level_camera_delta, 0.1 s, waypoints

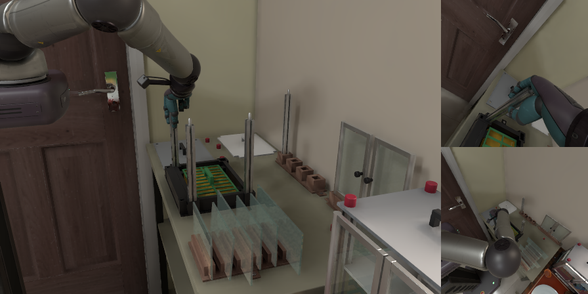R -144 327 1083, -5 98 19, -29 -19 94, 17, tips 13 33 123, 24 65 125, 6 65 125, -10 42 59, -22 41 53. Base. Camera 506, 0 35 94, 100 1 0

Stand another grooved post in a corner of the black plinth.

R500513499499500501513t500492501i500507500m500507500r500499502l500500501 B501500500
